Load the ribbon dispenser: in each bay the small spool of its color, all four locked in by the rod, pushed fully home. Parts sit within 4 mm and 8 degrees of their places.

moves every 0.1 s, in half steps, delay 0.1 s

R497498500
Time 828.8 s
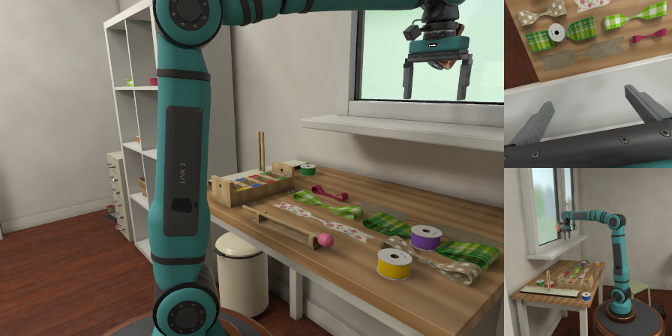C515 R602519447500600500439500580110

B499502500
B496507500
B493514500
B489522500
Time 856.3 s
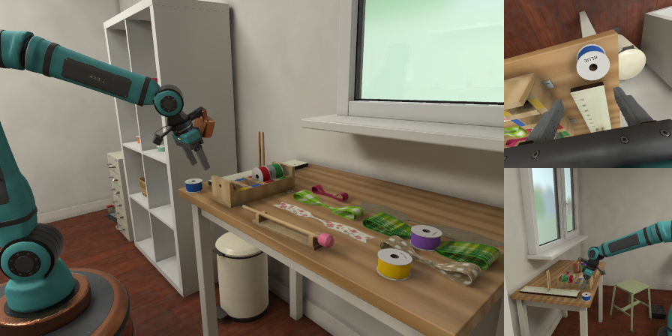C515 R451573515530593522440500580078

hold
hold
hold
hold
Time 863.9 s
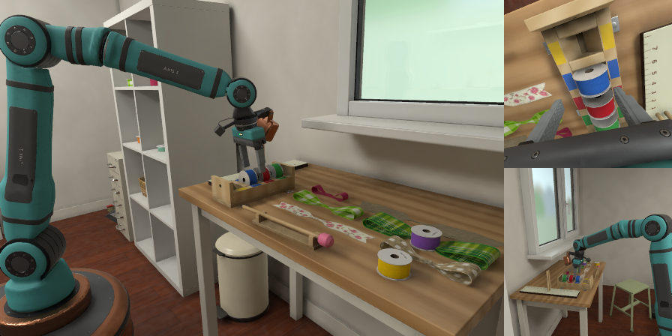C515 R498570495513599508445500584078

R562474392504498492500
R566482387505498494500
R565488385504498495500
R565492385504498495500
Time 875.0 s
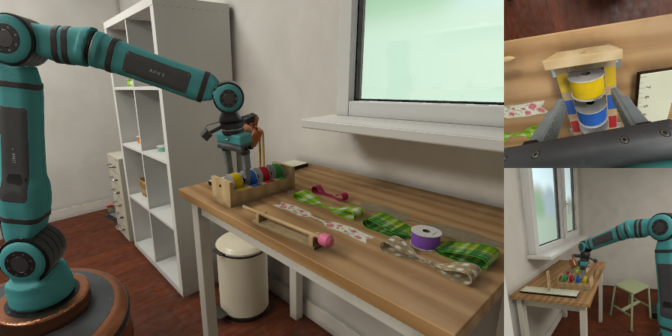C515 R486573490507599508431499572070

R529468449505456496500
R540474433506456495500
R545480420505456496480
R552486409505456496500
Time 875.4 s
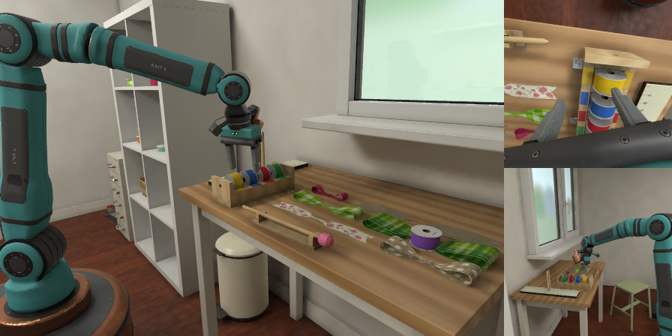C515 R491567481506599513414499551070

R557492401505456496500
R560496396505456496500
R561500393506458498500
R562502392504458499500
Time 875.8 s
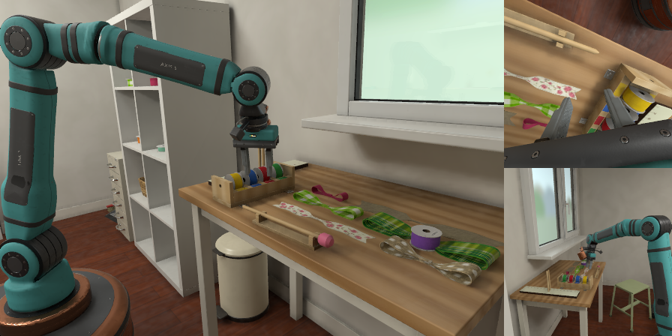C515 R502566463504598518403499526050

R561506391504460499500
R561508391504460499500
R559510392504460499500
R561512393504458499500
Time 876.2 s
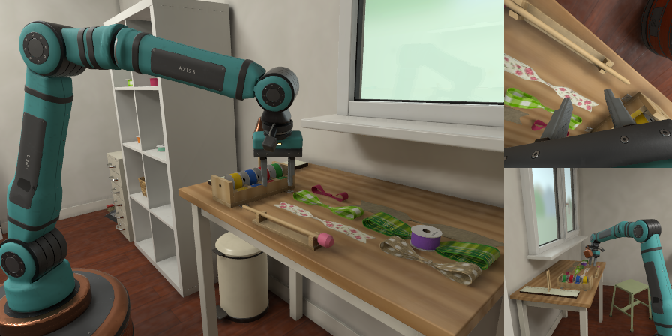C515 R513568443499598522400499501050

R559514395504458499500
R557518396506458501500
R554518398506458501500
R551520408506456501500
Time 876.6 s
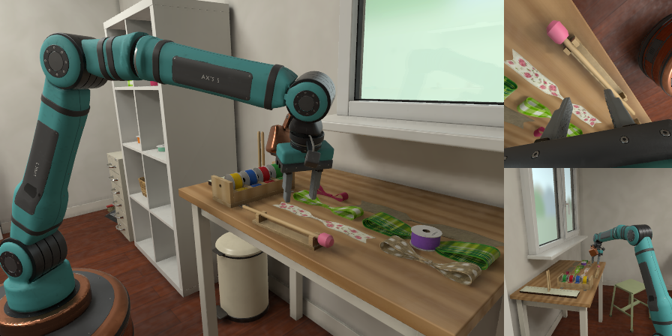C515 R523571424493597524403500475050

R546520417506456501500
R536522431504456502500
R527522443504458502500
R516518464504462502500
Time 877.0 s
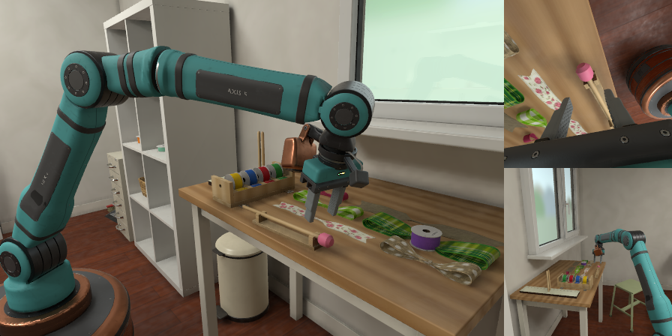C515 R531575409485596525414500449050

R508514477504468502500
R501506492501480502500
hold
hold
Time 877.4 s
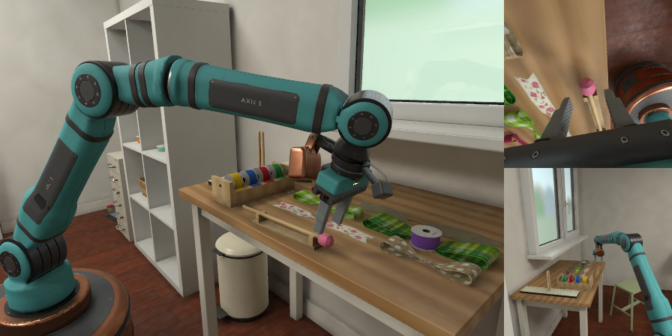C515 R533578406480595524424500435050

hold
R497498500
R497500500
R497510500
R497520502
